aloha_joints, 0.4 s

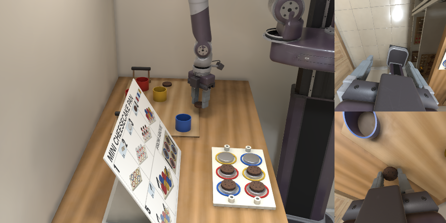R joints 74 46 27 115 3 -8 -50, 135 -452 919, -1 0 -100, -45 -89 1, 41. L joints 4 23 23 99 0 34 -3, 442 211 1094, 0 0 -100, 0 -100 0, 94. Torso joints 869. Base. Camera 1437 -150 1594, -84 -28 -47, -32 95 0
[0.061, 0.405, 0.409, 1.736, -0.003, 0.593, -0.059, 1.00, 1.290, 0.801, 0.473, 2.010, 0.057, -0.146, -0.877, 0.43, 0.869, 0.000, 0.000, 0.000]

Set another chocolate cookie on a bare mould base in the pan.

[0.062, 0.405, 0.408, 1.736, -0.001, 0.594, -0.061, 1.00, 0.935, 0.765, 0.529, 2.073, 0.002, -0.226, -0.469, 0.41, 0.869, 0.000, 0.000, 0.000]
